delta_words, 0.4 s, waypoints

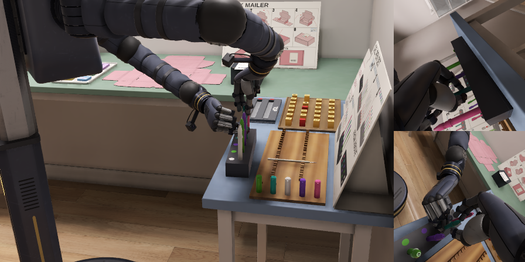R 111 484 1271, 0 100 -1, -35 1 94, 20, tips 15 29 124, 24 64 125, 6 65 126, -10 40 66, -21 39 59. L 108 549 1273, 93 26 -27, 28 -1 96, 0, tips 15 -37 124, 16 -56 125, 6 -45 63, -10 -43 56, -22 -42 51. Base. Camera 615, -2 39 92, 100 5 0

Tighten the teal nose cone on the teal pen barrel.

R right 1 away 2 ccw 49 close 1i500499500m500500500r500499500l500500500 L away 1t505481493i503520491m500500500r500500500l500500500
